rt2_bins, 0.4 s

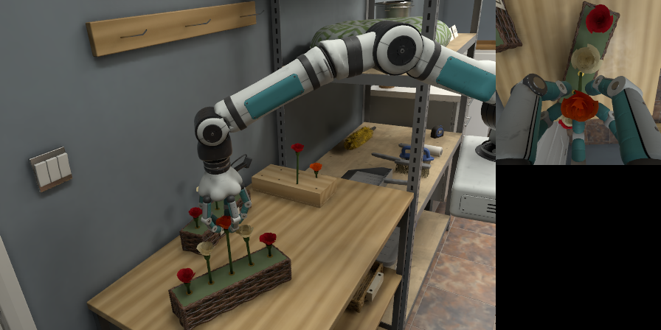R 636 387 232, 3 -9 -100, -41 91 -9, 40, tips 0 -28 146, 27 -8 147, 16 23 147, -16 23 146, -27 -8 146. Base. Camera 144 1067 744, 48 -78 -40, -87 -49 -8

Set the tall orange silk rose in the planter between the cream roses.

0 128 128 128 128 128 128 195 128 124 129 133 126 130 132 133 131 125 133 130 122 126 131 128 128 128
